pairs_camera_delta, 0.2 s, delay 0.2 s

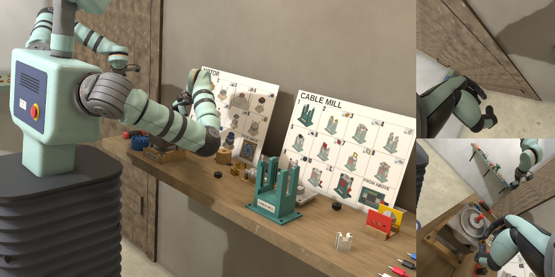R -107 -51 1667, -5 95 31, -60 -28 75, 6, tips 14 25 90, 17 50 93, 6 38 53. L -364 -194 1974, -6 95 31, 13 32 -94, 9, tips 15 -24 91, 14 -55 92, 5 -36 62. Base. Camera 612, 6 -95 -32

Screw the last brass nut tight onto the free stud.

R: position x=-2 y=-1 z=+1 rotation rx=+2.8 ry=-50.5 rz=-16.2 grip=+4 thumb thumb_x=+0 thumb_y=-1 thumb_z=+0 index index_x=-2 index_y=+5 index_z=-1 middle middle_x=+0 middle_y=-1 middle_z=+8 | L: position x=+0 y=+0 z=+1 grip=+1 thumb thumb_x=+0 thumb_y=+0 thumb_z=+0 index index_x=+0 index_y=+0 index_z=+0 middle middle_x=+0 middle_y=+0 middle_z=+0 | base forward=+0 left=+0 turn_left=+0.0
